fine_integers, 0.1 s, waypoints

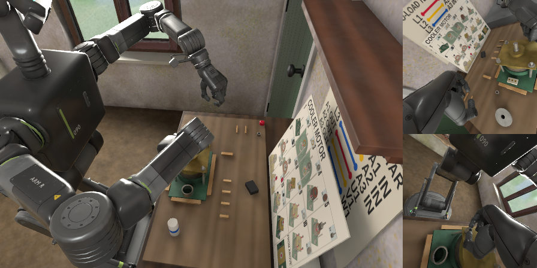R 363 -40 105, 5 10 -99, -88 48 1, 2, tips 18 34 106, 18 58 108, 7 44 70, -10 40 62, -21 40 56. L 455 207 164, 0 0 -100, -82 57 0, 9, tips 17 -30 106, 18 -64 108, 6 -43 74, -10 -40 66, -22 -39 60. Base. Camera 546 -530 744, -13 70 -70, 99 15 -3
36254,-3987,10541,-15514,26204,945,231,1778,3376,10588,1828,5814,10792,672,4399,6955,-965,4012,6180,-2081,3957,5605,45506,20681,16417,14551,-27822,13,892,1738,-2980,10614,1797,-6427,10783,643,-4318,7444,-983,-4015,6598,-2153,-3887,5981,0,0,0

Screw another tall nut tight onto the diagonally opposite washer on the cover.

36478,-4070,10466,-8141,29153,383,0,1786,3971,10347,1933,5079,10421,672,4398,6659,-965,4012,5882,-2084,3956,5467,45515,20657,16467,14499,-27846,63,917,1731,-2973,10615,1794,-6483,10852,642,-4328,7377,-987,-4010,6597,-2074,-3868,5941,30,9,1
